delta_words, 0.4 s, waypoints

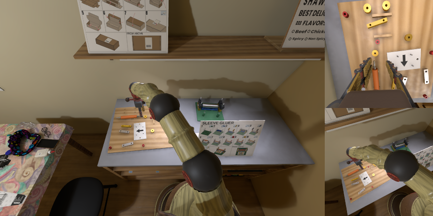R -171 822 588, 1 100 1, 6 0 -100, 46. Base. Camera 931, 0 79 61, 100 0 0

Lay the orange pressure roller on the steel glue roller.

R left 125 down 32 away 9 ccw 2 tipleft 1 B500500500
